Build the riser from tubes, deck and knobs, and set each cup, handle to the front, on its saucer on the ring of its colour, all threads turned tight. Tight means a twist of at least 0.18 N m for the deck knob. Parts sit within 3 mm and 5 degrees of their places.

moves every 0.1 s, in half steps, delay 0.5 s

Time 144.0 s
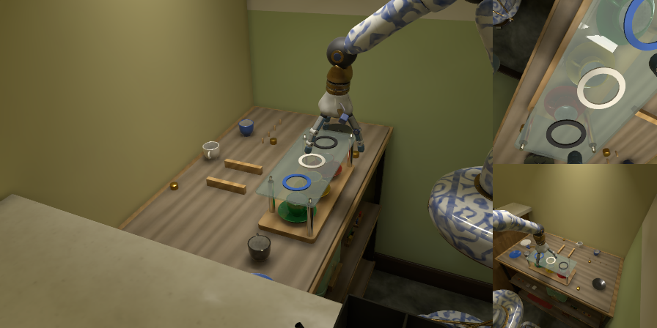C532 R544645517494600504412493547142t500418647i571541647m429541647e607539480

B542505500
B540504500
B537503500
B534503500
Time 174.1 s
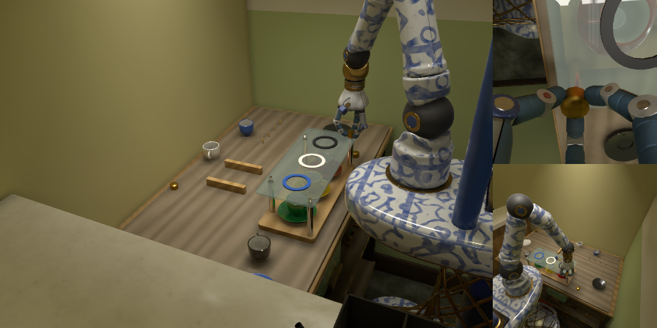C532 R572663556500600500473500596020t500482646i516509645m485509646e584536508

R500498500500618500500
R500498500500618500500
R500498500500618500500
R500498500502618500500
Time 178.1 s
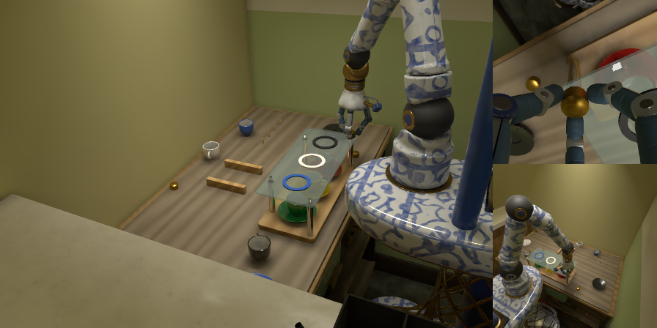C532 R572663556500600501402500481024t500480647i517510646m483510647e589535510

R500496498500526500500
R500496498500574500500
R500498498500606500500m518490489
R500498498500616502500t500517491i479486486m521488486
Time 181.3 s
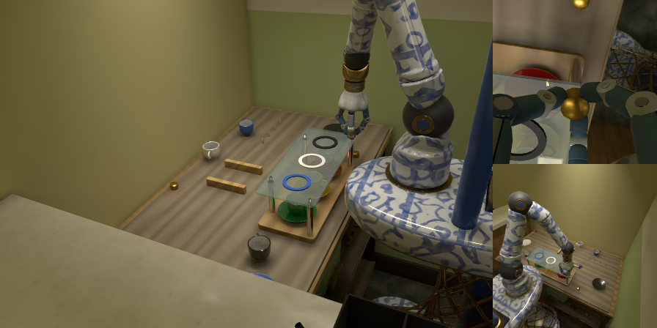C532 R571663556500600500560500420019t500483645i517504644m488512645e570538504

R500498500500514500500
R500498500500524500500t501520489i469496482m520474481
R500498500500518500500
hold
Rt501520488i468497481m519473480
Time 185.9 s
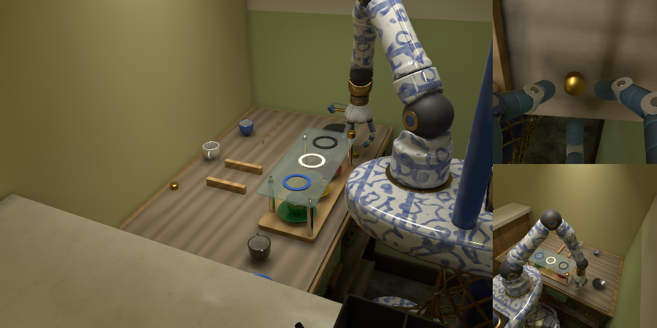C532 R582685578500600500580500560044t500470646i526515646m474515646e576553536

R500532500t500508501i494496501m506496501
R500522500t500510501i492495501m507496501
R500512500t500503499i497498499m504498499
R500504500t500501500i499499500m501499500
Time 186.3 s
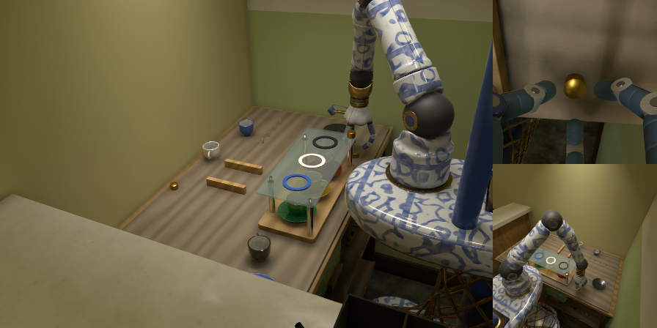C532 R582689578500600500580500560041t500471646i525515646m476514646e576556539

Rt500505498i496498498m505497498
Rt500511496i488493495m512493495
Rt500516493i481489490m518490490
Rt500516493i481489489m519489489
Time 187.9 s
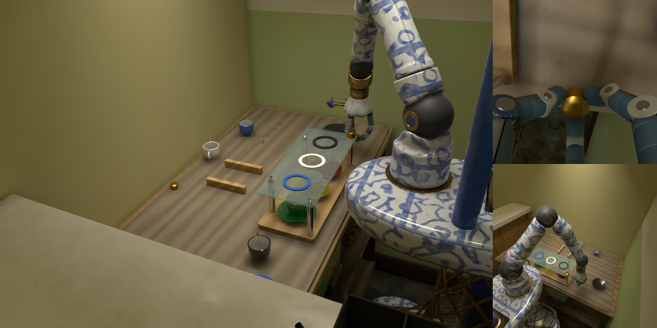C532 R581675578500600501568499573020t500482646i515510646m485509646e578546527

R434468474498436500500
R432476474500436500500
R430480474500438500500
R428484471498438500500
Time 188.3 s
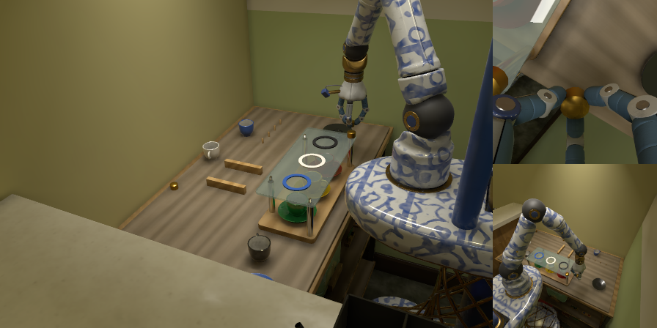C532 R572661574500600501526499597020t500482646i515510646m485509646e580539517

R428488471498438502500
R430492474500440502500
R436496476500446500500
R446500480500464500500
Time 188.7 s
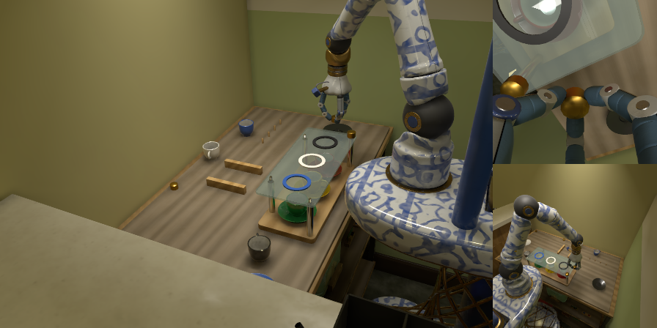C532 R558655569501600501477499597020t500482646i515510646m485509646e579537512

R460502484498482502500
R478500492
hold
R500500500
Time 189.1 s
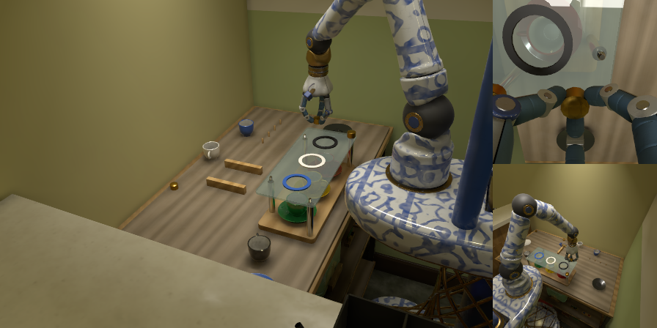C532 R542652563501600501436500577020t500482646i515510646m485509646e576538510

hold
hold
hold
hold
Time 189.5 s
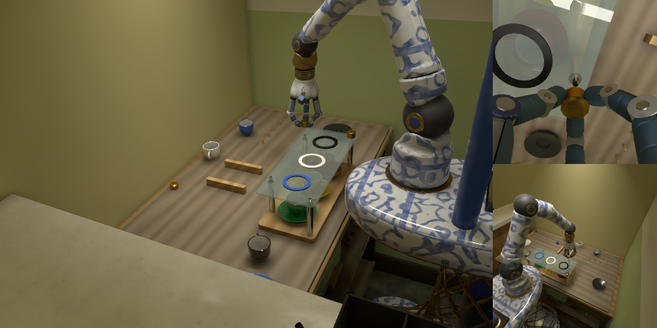C532 R535653560500600500427500568020t500482646i515510646m485509646e574539511

Ri483488490m517489490
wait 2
R502518502
R502536502
R502536502
R500528500502500500500
R500522500
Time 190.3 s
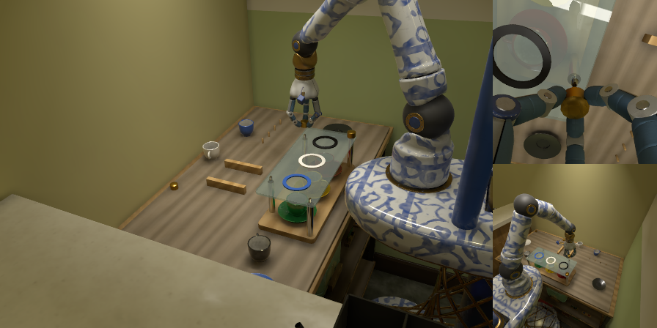C532 R535653560500600500427500569020t500482646i516509646m485509646e574539511

R500516500
R500510500
hold
hold
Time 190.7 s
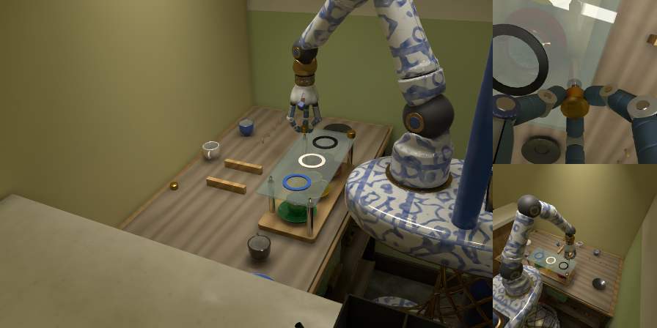C532 R535659561500600500427500569020t500482646i516509646m485509646e571541514

R502504502500548500500e496502500
R502504502500598500500
R500504500500618500500
R500504500500622500500
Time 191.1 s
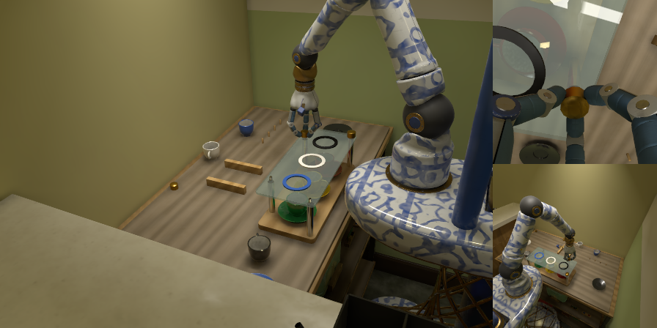C532 R535662561500600501427499569020t500482646i516509646m485509646e571541515

R500504500500622500500
R500504502500620500500t500516492i482490490m515488491
R500504502500620500500
R500504502500622500500
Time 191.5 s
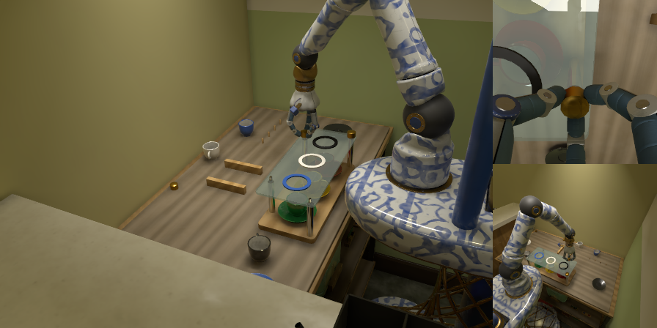C532 R535662561500600501465499594020t500482646i516508646m486510645e568542513

R500504502500622500500
R500504502500620500500
R500504502500620500500
R500504502500620500500t500512494i487492493m512491493
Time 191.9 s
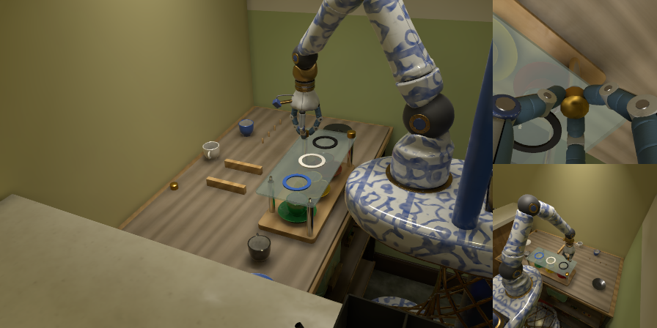C532 R535662561500600500552499586020t500482646i516508646m485509646e563542510

R500504502500622498500t500504498i496497498m505497498
R500504502500614498500t500499500i501500500m501500500
R500504502500570500500t500499500m500501500
R500504502500526500500t500498500i502500500m499500500
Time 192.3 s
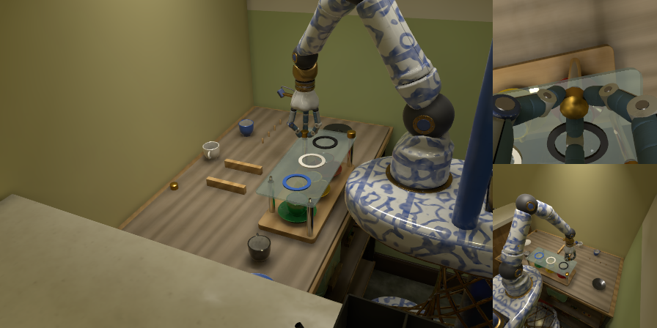C532 R535662560500600500599500513020t500482646i515509646m485509646e558543506

Rt500497500i502501500m498500500
Rt500496500i504502500m497500499
Ri503502500m497500499
hold
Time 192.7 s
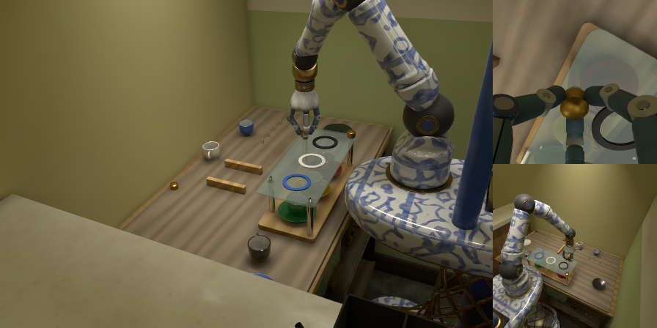C532 R535662560500600500576500436022t500481646i516510646m484511646e553546502

R500498500500492500500t500498500i502501500m498501500
R500498500500452500500t500497500i503501500m497501500
R500500500500408500500i503501501m498501501
R500500500500386500500i502501501
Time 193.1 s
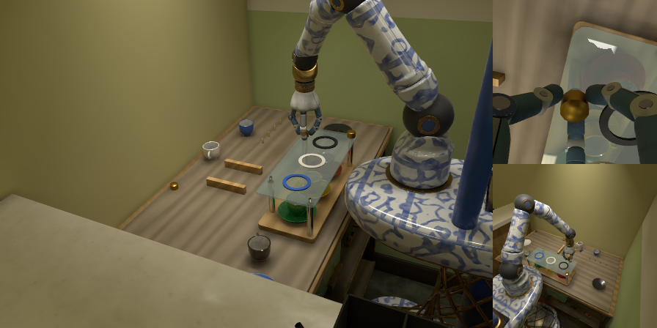C532 R535663561500600500573500432029t500477646i519511646m481512646e552546502

R500498500500384500500
R500498500500384502500m499501500
R500500500500384502500
R500500500500384500500
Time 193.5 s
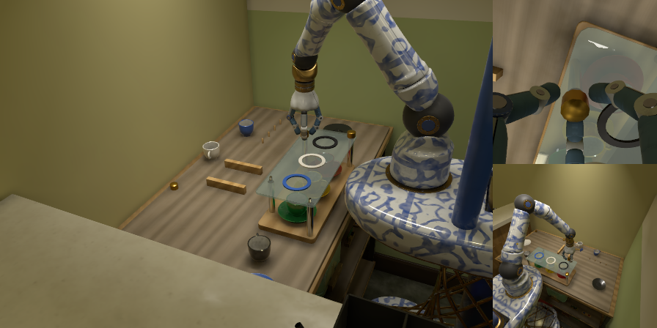C532 R535662561500600500588500452034t500474646i521512646m478512646e555545504

R500498500500382500500
R500498500500382500500
R500498500500384500500
R500498500500384500500e528498522
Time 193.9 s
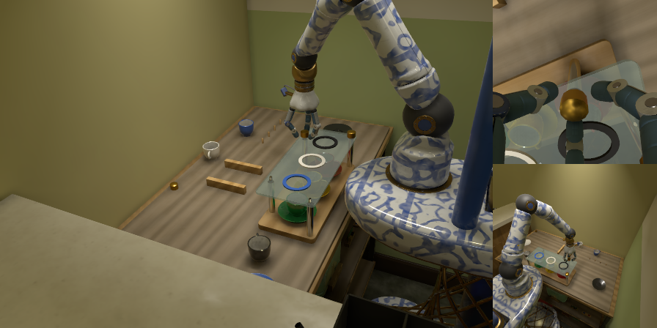C532 R535662561500600500593500537037t500473646i523513647m477513647e560543508

R500500500498384500500
R500500500498384500500
R500500498500384500500
R500498500500382500500
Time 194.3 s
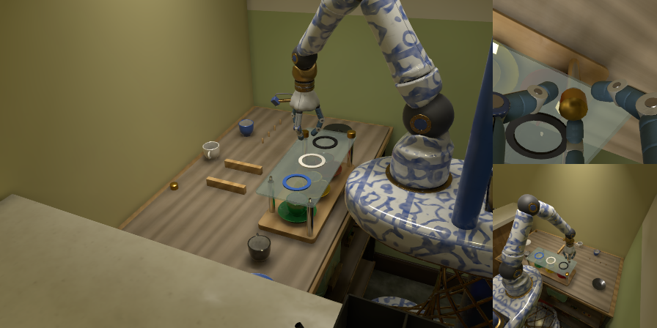C532 R535662561500600501530499595038t500473646i523513647m476514647e565542511

R500498500500382500500
R500500500500384500500
R500500500500384500500
R500500500500384500500
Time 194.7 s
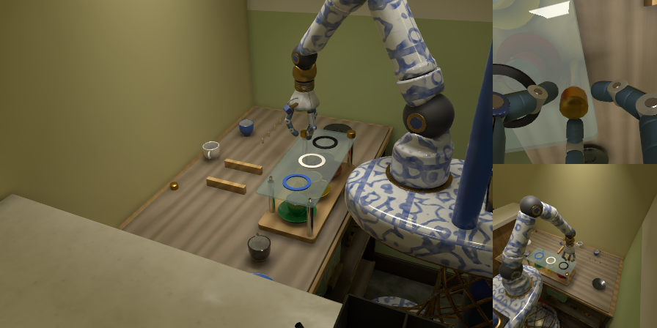C532 R535662561501600500446500584038t500473646i523513647m476514647e570542516

R500498500500384500500
R500498498500384500500
R500498498500382500500
R500500500500384500500
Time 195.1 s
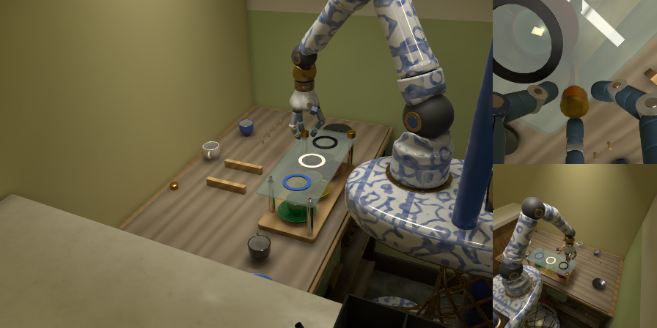C532 R535662561501600501401500511038t500473646i523513647m476514647e575542519

R500500500500384500500t500502500i497499500m502499500
R500498500500384500500t500508500i492496500m507496500
R500498500500392500500t500507500i495497500m506497500
R500500500500432500500t500505499i494496498m506496498
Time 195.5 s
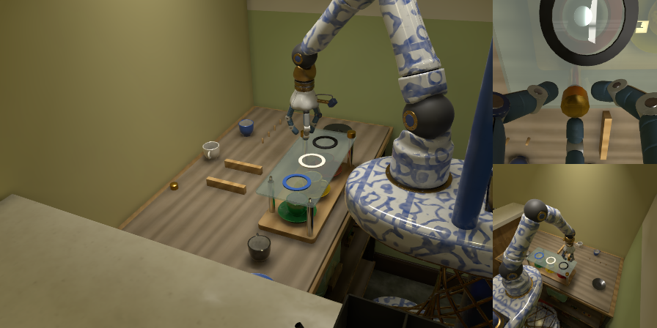C532 R535662561500600501428501431038t500473646i523513647m476514647e579543522

R500500500500476500500t500509496i488493493m512493494
Rt500512495i483490491m515491492
Rt500508496i487492493m511494495
Ri488492494
